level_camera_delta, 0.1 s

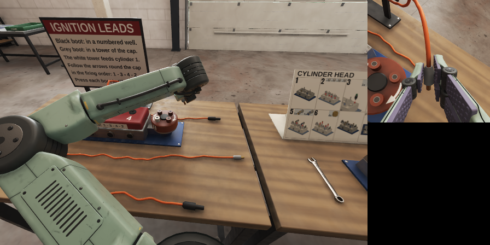R -9 319 543, -12 67 73, 88 -27 39, 14. Base. Camera 501, 0 65 76, 100 0 0

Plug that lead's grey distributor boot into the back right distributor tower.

R479487499515507507486 B500500500
